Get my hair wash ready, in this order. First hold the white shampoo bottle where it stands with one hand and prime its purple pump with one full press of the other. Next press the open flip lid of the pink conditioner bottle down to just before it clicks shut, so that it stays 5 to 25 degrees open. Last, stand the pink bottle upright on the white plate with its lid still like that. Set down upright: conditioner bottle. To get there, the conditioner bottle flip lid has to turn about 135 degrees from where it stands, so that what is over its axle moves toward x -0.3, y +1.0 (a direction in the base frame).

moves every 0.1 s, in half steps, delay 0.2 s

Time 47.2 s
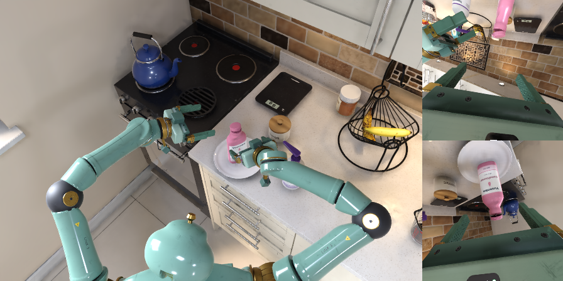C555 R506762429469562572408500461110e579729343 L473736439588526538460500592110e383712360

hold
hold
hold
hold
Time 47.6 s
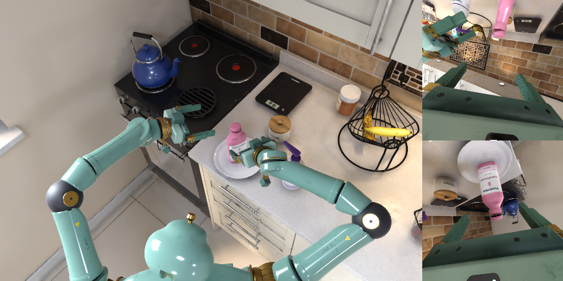C555 R506762429469562572408500461110e579729343 L473736439588526539460500592110e383712360

hold
hold
hold
hold
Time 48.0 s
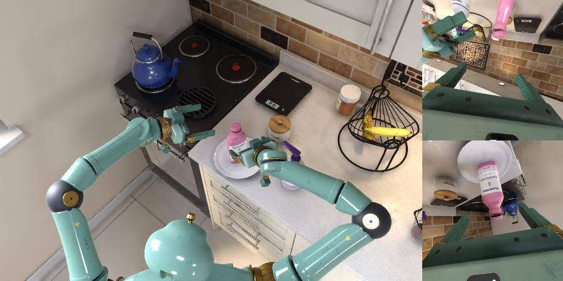C555 R506762429469562572408500461110e579729343 L473736439588526539460500592110e383712360

hold
hold
hold
hold
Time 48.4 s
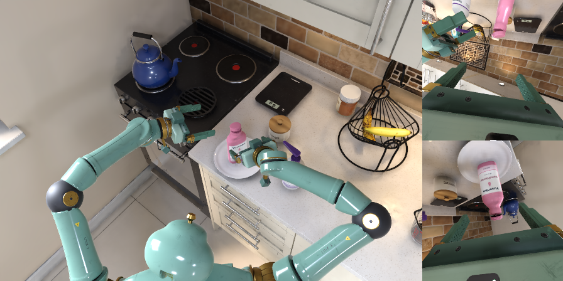C555 R506762429469562572408500461110e579729343 L473736439588526539460500592110e383712360

done
